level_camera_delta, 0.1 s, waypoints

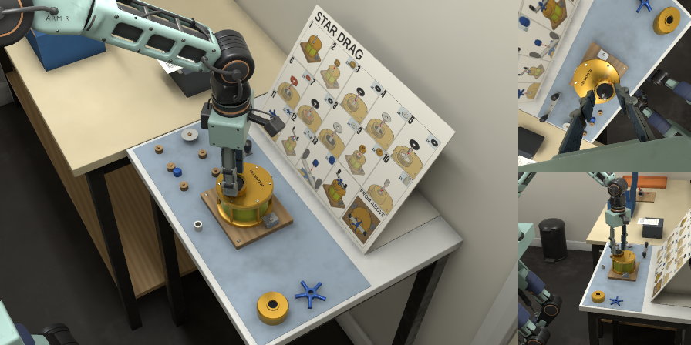R -37 949 804, 0 100 0, -18 0 -98, 45. Base. Camera 1857, 1 76 65, 100 -1 0

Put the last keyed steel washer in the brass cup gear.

R500480500500500499500 B500500500
